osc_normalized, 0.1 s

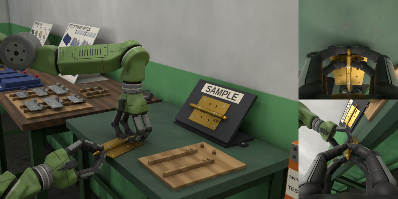R 363 -104 15, 97 25 4, 17 -51 -84, 0, tips 18 -7 146, 18 6 146, -18 11 145, -18 -10 145. L 498 -46 1, -4 -1 -100, 30 -95 0, 5, tips 19 11 130, 18 -10 130, -18 -10 130, -18 13 130. Base. Camera 25 -913 415, 50 82 -28, 85 -53 0

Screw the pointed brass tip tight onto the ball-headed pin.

[0.002, -0.003, -0.020, 0.286, 0.092, -0.006, 1.00, 0.000, 0.000, 0.000, 0.000, 0.000, 0.000, 0.000, 0.000, 0.000, 0.000, 0.000, 0.000, 0.000, 0.000, 0.000, 0.000, 0.000, 0.000, 1.00, 0.000, 0.000, 0.000, 0.000, 0.000, 0.000, 0.000, 0.000, 0.000, 0.000, 0.000, 0.000, 0.000, 0.000, 0.000]
